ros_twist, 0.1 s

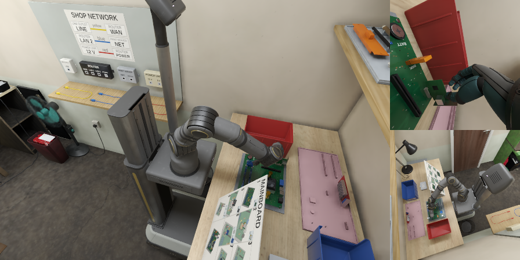R 490 148 90, 50 23 -83, -7 97 22, 14, tips 12 26 105, 20 53 105, 5 53 105. Base. Camera 317 -535 839, -25 68 -69, 95 32 -3

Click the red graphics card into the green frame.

twist: {linear: {x: 0.053, y: -0.017, z: 0.039}, angular: {x: 0.08, y: 0.00, z: -0.61}}
gripper: {position: 0.020}
thumb: {thumb_x: 0.005, thumb_y: -0.051, thumb_z: 0.005}
index: {index_x: 0.000, index_y: 0.039, index_z: 0.000}
middle: {middle_x: -0.001, middle_y: 0.045, middle_z: 0.001}
cmd_vel: {linear: {x: 0.000, y: 0.000}, angular: {z: 0.00}}
